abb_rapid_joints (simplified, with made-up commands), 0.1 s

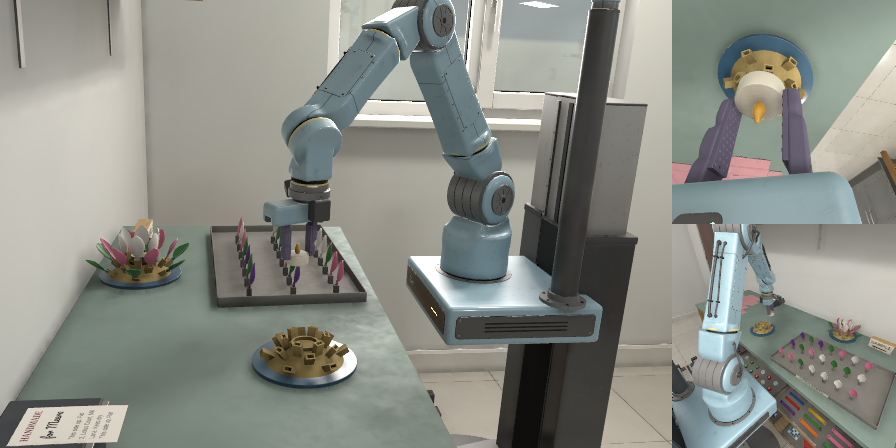R joints -28 27 7 106 -21 56 -93, 462 258 166, 0 -2 -100, -89 -45 1, 36. Torso joints 472. Base. Camera 580 1326 508, -15 -95 -27, -99 14 4
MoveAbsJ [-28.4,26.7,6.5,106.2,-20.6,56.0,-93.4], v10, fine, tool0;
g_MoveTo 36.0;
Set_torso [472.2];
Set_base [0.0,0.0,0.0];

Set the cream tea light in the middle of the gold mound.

MoveAbsJ [-32.4,32.2,7.8,101.3,-22.3,55.2,-91.5], v400, fine, tool0;
g_MoveTo 30.2;
Set_base [0.0,0.2,0.0];
